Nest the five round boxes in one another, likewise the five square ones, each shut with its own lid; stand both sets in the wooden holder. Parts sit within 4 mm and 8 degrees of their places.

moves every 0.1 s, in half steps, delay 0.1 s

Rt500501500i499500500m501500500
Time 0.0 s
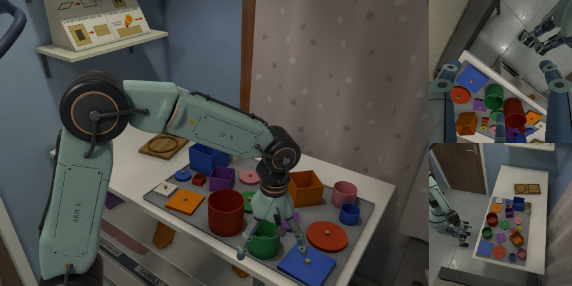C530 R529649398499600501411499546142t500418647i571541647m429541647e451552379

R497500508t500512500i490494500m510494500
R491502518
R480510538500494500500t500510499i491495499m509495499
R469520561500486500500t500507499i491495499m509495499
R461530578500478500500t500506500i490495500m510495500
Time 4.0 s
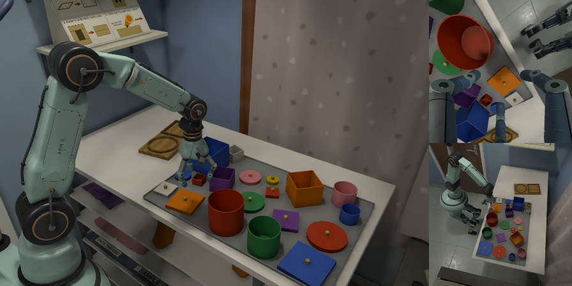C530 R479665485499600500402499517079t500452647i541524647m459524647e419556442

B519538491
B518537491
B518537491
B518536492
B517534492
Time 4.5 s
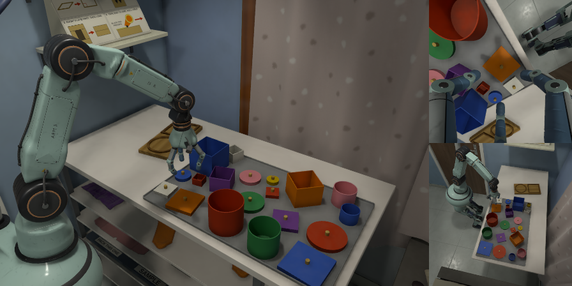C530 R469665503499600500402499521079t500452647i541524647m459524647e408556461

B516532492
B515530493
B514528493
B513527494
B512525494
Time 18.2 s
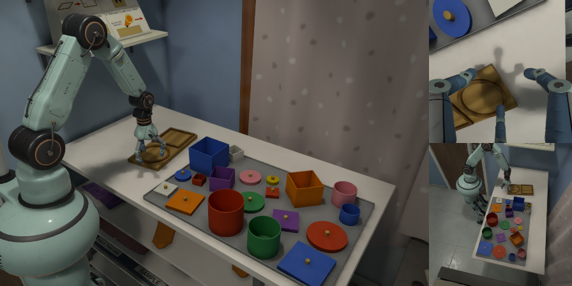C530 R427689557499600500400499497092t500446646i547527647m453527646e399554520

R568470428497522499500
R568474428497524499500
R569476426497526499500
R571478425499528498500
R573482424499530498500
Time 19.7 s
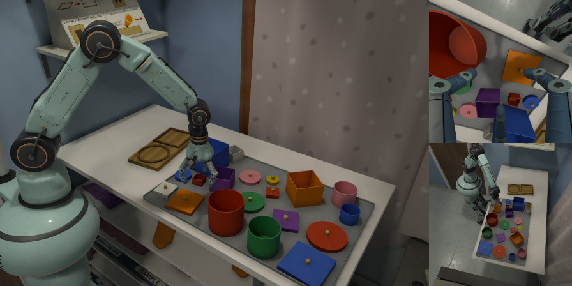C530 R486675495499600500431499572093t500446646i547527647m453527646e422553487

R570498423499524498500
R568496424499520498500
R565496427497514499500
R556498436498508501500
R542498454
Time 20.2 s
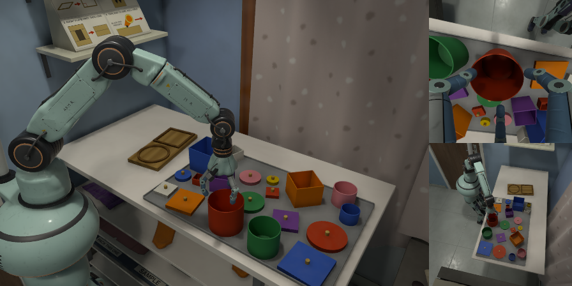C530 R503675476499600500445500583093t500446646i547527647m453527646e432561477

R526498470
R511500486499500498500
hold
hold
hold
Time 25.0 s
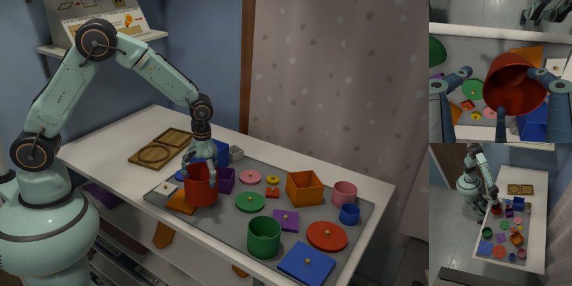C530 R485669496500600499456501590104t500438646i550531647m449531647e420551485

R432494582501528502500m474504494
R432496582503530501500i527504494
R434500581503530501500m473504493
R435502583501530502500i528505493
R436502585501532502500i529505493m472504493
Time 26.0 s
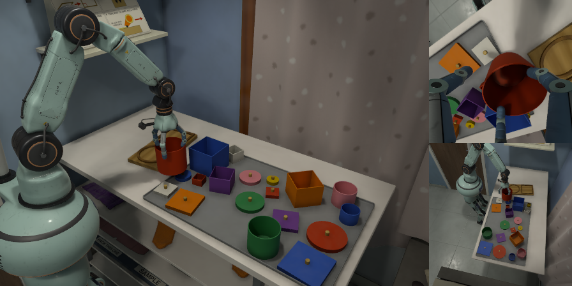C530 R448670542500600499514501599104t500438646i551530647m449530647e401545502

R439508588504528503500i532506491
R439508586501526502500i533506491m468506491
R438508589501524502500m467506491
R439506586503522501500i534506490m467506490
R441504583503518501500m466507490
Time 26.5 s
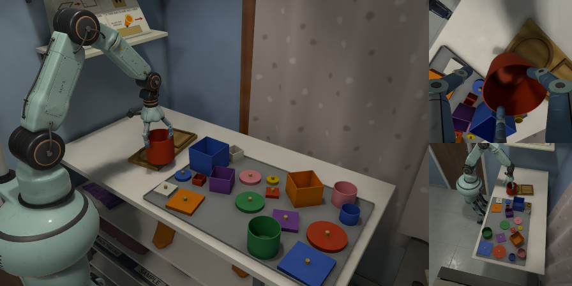C530 R431672566499600499538501593104t500438646i551530647m449530647e396548514

R447502571503514501500i535506490
R462500551m465507489
R475500532i536507489
R489498514m464507489
Ri537507489m463507489
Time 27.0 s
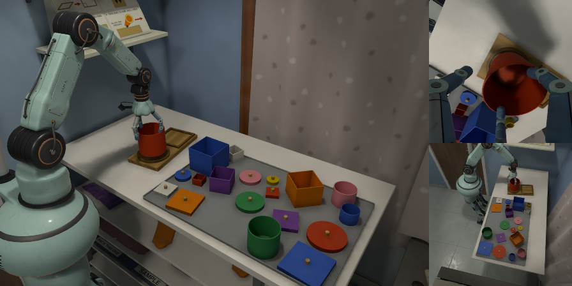C530 R420673581499600500545500589104t500438646i551530647m449530647e392552522

Ri538507488
Rm462508488
R500502500i539508488
R502510499i539508487m461508487
R503520496i540508487
R502524495m460508487
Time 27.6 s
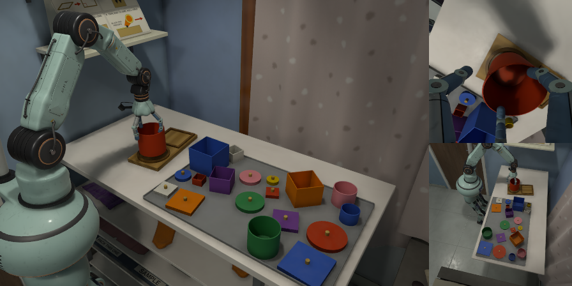C530 R420674581499600501545500589104t500438646i551531647m449530647e392552522

R503520496i541508486
R502510499m459509486
Ri542508486
Ri542508485m458509485
Ri543509485m457509485
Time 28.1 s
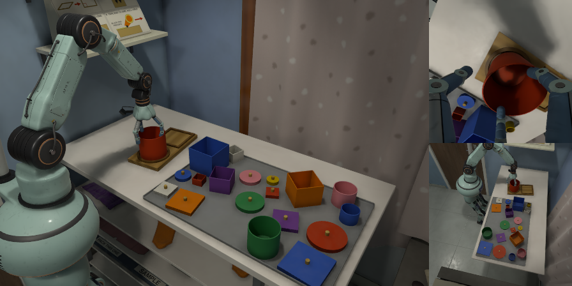C530 R421678580499600501545500589104t500438646i551531647m449530647e394554524

Ri543509484
Ri544509484
R500500500m456509484
R500502500i545509483
R500506500
Rm455510484
R500502500i546509482m455510483
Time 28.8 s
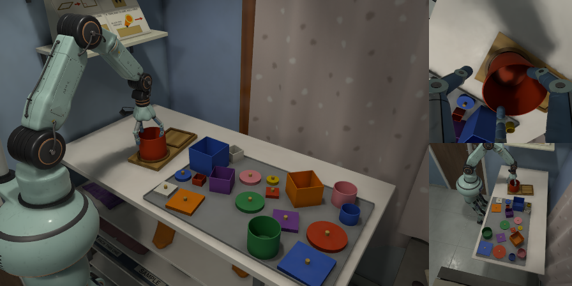C530 R421679580499600501545500589104t500438646i551531647m449530647e394554524

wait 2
Rt500503500i519502496m482502496
Rt500510501i497495500m504494500
Rt500518500i482488499m518488499
Rt500522498i473484496m527484496
Rt500495500i502503500m497503500
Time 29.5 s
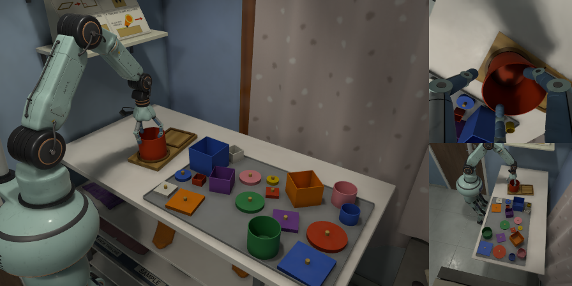C530 R421679580499600501545500589079t500452647i542523647m459523646e394554524

R500496500
R500492500
hold
hold
hold
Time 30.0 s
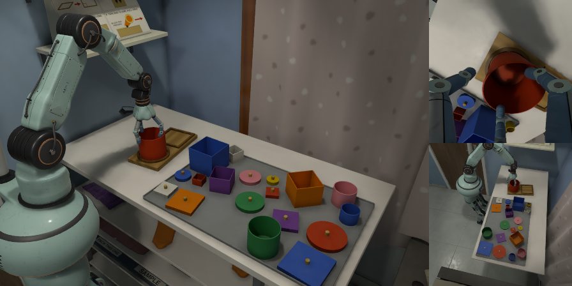C530 R421678580499600501545500589096t500443647i548528647m452528647e394554524

R500488500
R501474497
R507466492
R518466483
R540470463
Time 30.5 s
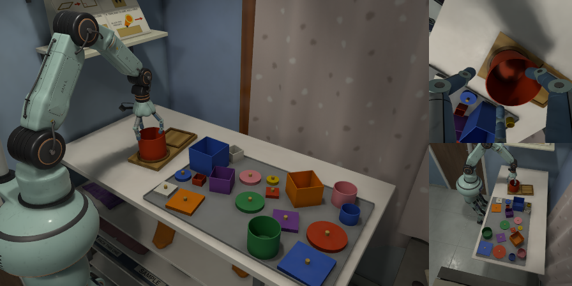C530 R422673579499600501545500589097t500443647i549528647m451528647e393552521

R561476445t500507500i496497500m505497500
R571484434t500513500i490494500m510494500
R573488429m510494500
R575490423t500501500i497498500m504498500
R575494423t500510498i485491497m515491497
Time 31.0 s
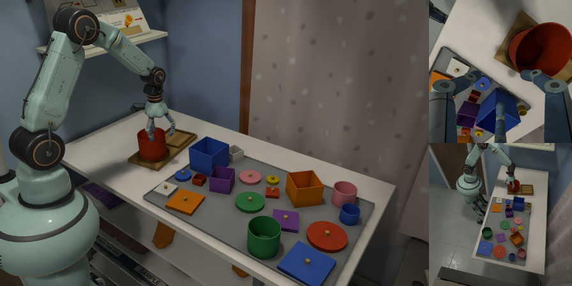C530 R439667562498600501545499589076t500455647i541523647m460523647e397548512

R571498425497500499500t500504499i495497499m505497499
R570500423t500514498i485492497m515492497
R571502420t500497500i504503501m495503501
R570506419t500496501
R567508420
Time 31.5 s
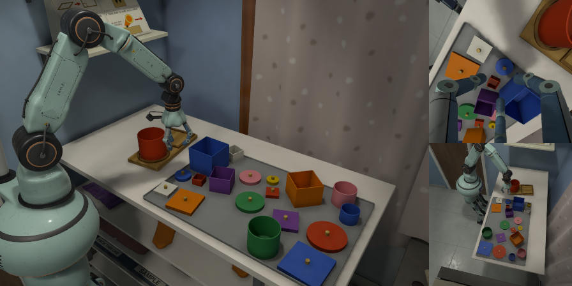C530 R459667541498600501545500589058t500461646i532518646m469518645e404547503

R566508419
R566510419t500499500
R565512417i501500500
R563512418
R564514415497500499500
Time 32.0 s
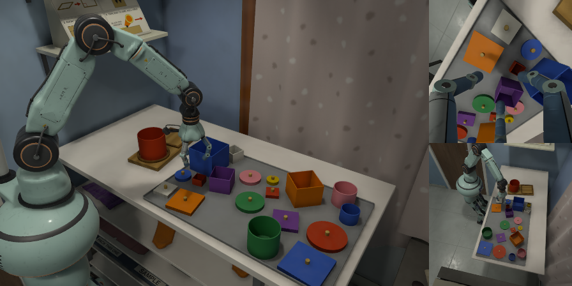C530 R477669518498600501545500589069t500457647i537521646m463521646e414550496

R562514416
R562514416
R560514417
R560514417
R560516415
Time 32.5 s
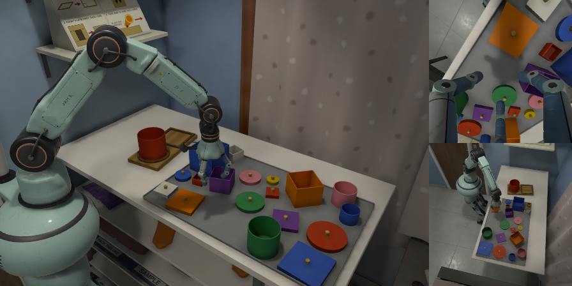C530 R494673495498600501545500589070t500457647i537521646m463521646e426556487

R560516415497500499500
R560514415
R561512414
R560510415
R561510412
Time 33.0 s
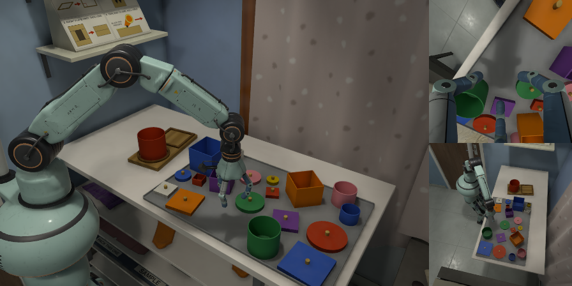C530 R511677471498600500545501589070t500457647i537521646m463521646e437566476

R560510415
R560508415
R559504419497502499500
R553502429
R538504449
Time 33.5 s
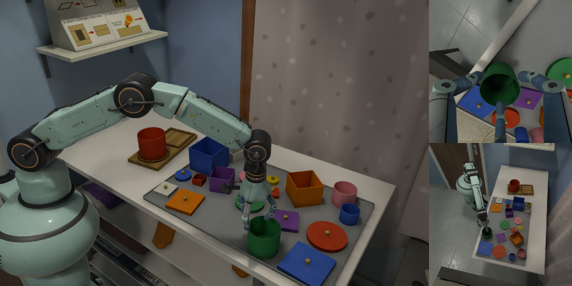C530 R527679449498600500546501589070t500457647i537521646m463521646e447582463

R524504467
R511500486
hold
hold
hold
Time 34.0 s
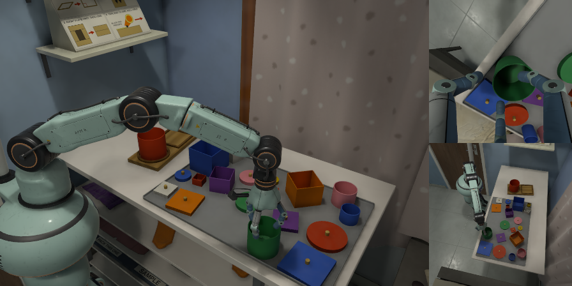C530 R531680442498600499546501589070t500457647i537521646m463521646e451591459

R502510504502500499500
R503522507
R503530507
R502532508502500499500
R501528506
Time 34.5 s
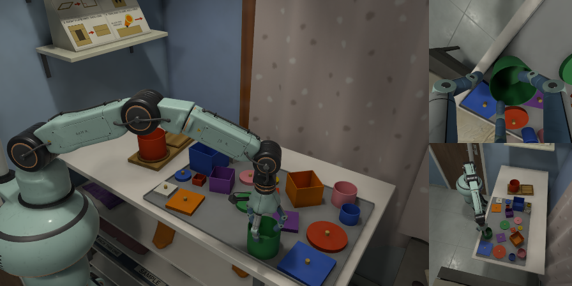C530 R532685444499600500546500589070t500457647i537521646m463521646e452593459

R501522502t500494500i505503500m495503500
Rt500492500i507504500m493504500
hold
R500500500m494503500
Ri505502500m494502501
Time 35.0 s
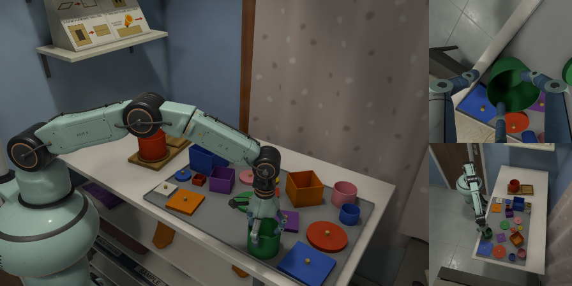C530 R532688444499600501546500589080t500449647i540524646m460524646e452595459

Ri506502500m493502501
Ri507503500m492503500
Ri508503500
Ri509503500m491503500
Ri510503500
Ri511503500m490502500
Rm489502500
Ri512503500m488502500
Ri513503500
Ri514503500m487502500
Ri515503500m486503500
Rm485503500
Ri516504500
Ri517504500m484503500
R500498500i518504499m483503499
R500494500m482503499
R500488500i518503499
R500480500i519503499m482502499
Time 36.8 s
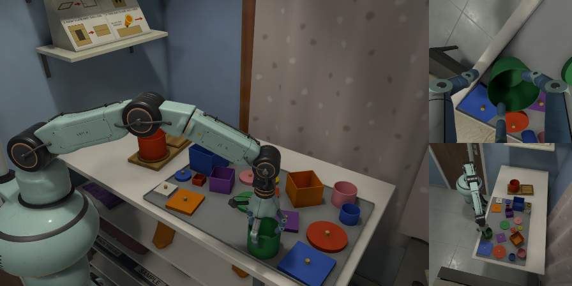C530 R532688444499600501546499589082t500449647i541525647m459525647e452594459

R500486500i519503498m481502499
R500494500i520503498
Rm480503498
Ri521503498m479503498
Ri522504498
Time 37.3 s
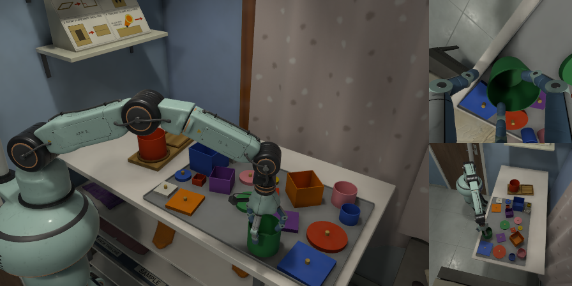C530 R532685444499600501546500589082t500449647i541525647m459525647e452593459

R498496501m478503498
R494486507i523504498
R485474520m477503498
R467464542i524504497m476503497
R449458561
R438456575i525504497m475503497
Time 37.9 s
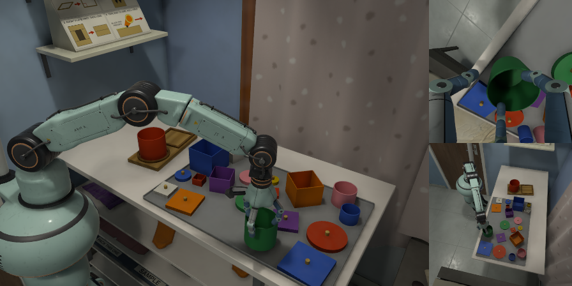C530 R530681447499600501546500589082t500449647i541525647m459525647e449585462

R435458579501502502500i526504497
R434462581501506502500m474504497
R433464584501510502500i527504497m473504497
R433466584501514502500
R432470582503514501500i528504497m472504497
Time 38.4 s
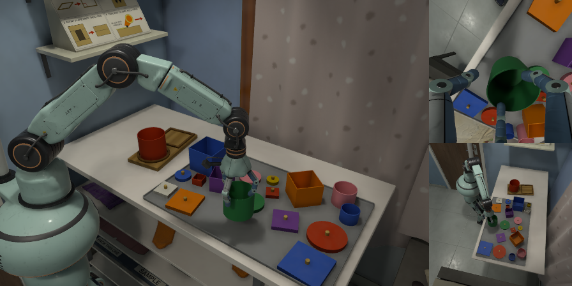C530 R513670468500600501549500587082t500449647i541525646m459525646e435564474

R432472582502514499500
R433474584500516500500i529504496m471504496
R433476584501516502500m470504496
R433478584503518501500i530504496
R432478585503518501500i531504496m469505496
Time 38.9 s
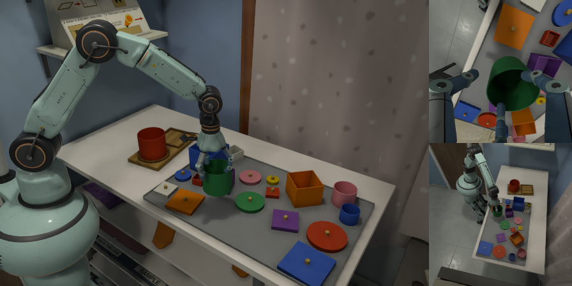C530 R492662494500600500562500579082t500449647i541525646m459525646e420551484

R431480588501518502500
R434482586501520502500i532504496m468505496
R434484586503520501500
R433486584503518501500i533505495m467505495
R430486586503520501500m466505495
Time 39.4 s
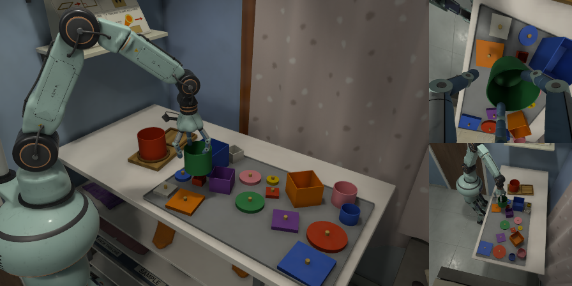C530 R474656517500600501575499566082t500449647i541525646m459525646e406544492

R430488586500520500500i534505495
R432488585500518500500m465506495
R431490588503518501500i535505495
R432492585503518501500m464506494
R432492585503518501500i536506494
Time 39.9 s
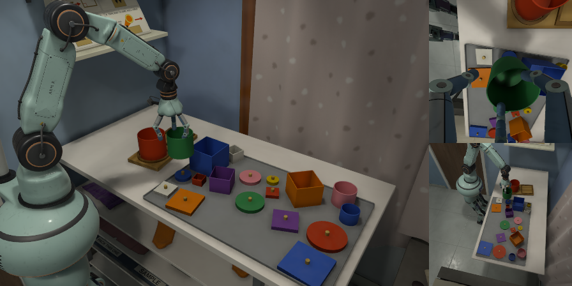C530 R454653541501600501586499551082t500449647i541525646m459525647e396541497

R432494585503516501500i537506494m463506494
R430496586503514501500
R430496586501514502500i538506494m462506494
R428496587501514502500i538506493m461507493
R431498583502510499500i539506493
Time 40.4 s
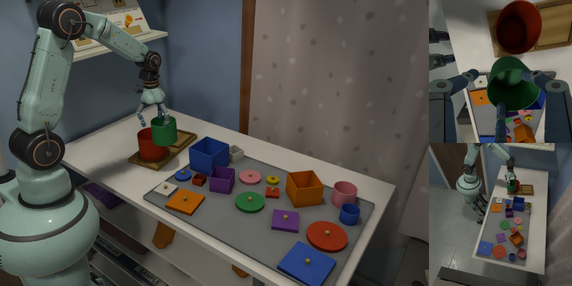C530 R437652562501600501592499539082t500449647i541525647m459525647e390542505

R433500578502508499500m460507493
R440502570i540506493
R460502547501502502500m459507492
R476502529i541507492
R490502511i542507492m458507492
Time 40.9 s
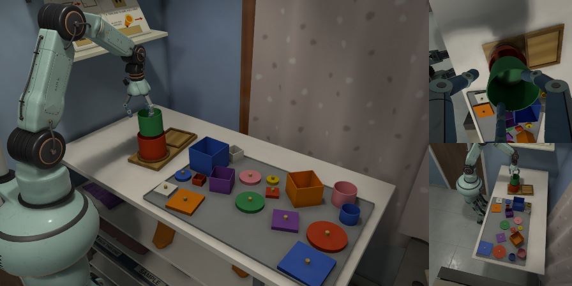C530 R418652584501600500595499531082t500449647i541525647m459525647e386545514

Rm458507491
Ri543507491m457508491
hold
R500498500i544508491m456508491
Rm456508490
R500498500m455508490
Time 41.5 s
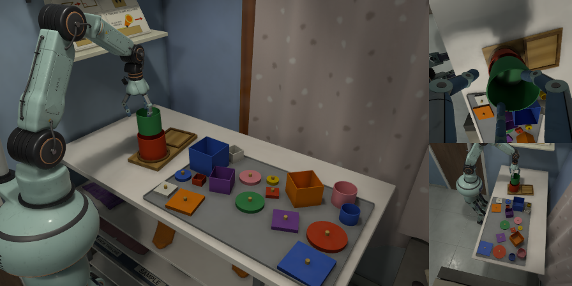C530 R417652585501600501595499531082t500449647i541525647m459525647e386546515

Ri545508490
Rm454508489
Ri546508490
hold
Ri546508489m453508488
R502506499i547508489
R503514496
R503526496m452509488
R502534499i548508488
R500546500
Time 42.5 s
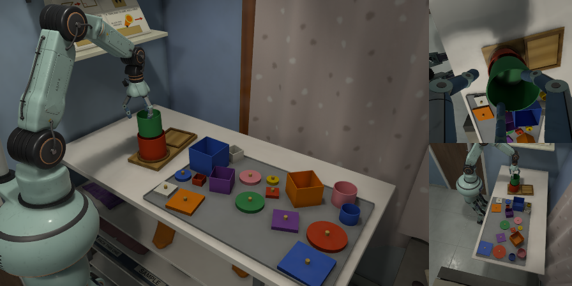C530 R417655585501600501595499531082t500449647i541525647m459525647e387546516

R500556500m452508488
R501560502
R500562500
R500560500
R500560500i549508488
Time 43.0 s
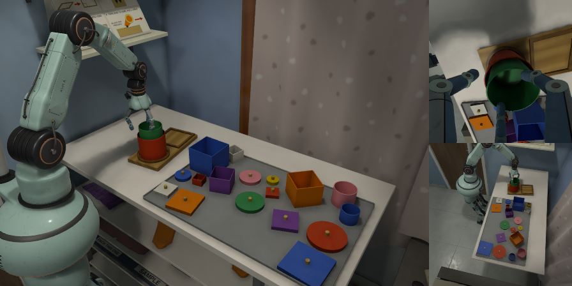C530 R417670585501600500595499531082t500449647i541525647m459525647e390552523

R500550500i549507488
R500534500m451508488
R500516500
R500506500
Rm451507488
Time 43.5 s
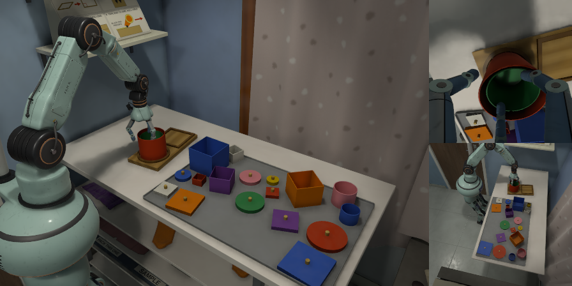C530 R418682585501600501595499531082t500449647i541524647m459525647e393557528

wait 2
R501500497
hold
R502504499m451507487
R502506499
R502506499
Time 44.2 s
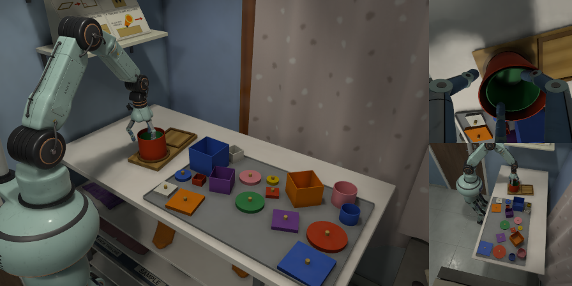C530 R418682585501600501595499531082t500449647i541524647m459524647e393557528

Ri549507487
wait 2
Rt500501500i519501499m481501499
Rt500507500i497496500m503495500
Rt500515498i483490497m516490497
Rt500521496i474485493m525485493
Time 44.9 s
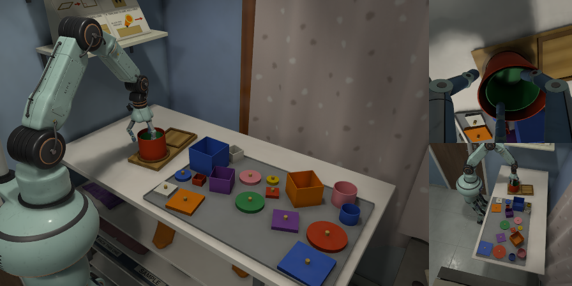C530 R418682585502600501595498531079t500451647i541523647m460523646e393557528

Rt500498500i502503500m497503500
R500494500t500491502
R503492501t500488502
Rt500495500i507504501
Rt500500499
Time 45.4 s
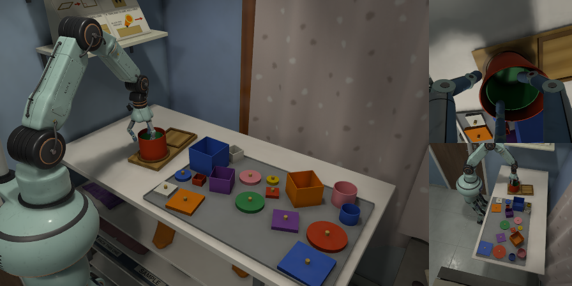C530 R418682584501600501595499531069t500455647i536521646m464520646e393557528

Rt500502500m499501501
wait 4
R499502498
hold
hold
R500488500
R500472500
